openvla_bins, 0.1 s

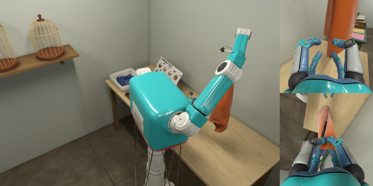R 562 -143 1273, 3 80 60, 98 -14 14, 0, tips 0 -7 123, 6 0 125, 0 6 125, -8 0 124. L 469 100 1565, 91 28 -32, -28 -15 -95, 40, tips 0 27 123, 26 0 123, 0 -27 123, -26 0 123. Base. Camera 1353, -2 -81 -59

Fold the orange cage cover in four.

129 127 129 128 126 127 0 128 128 128 128 128 128 128 128 128 128 128 128 128 128 128 128 128 128 81 128 128 128 128 128 128 128 128 128 128 128 128 128 128 128
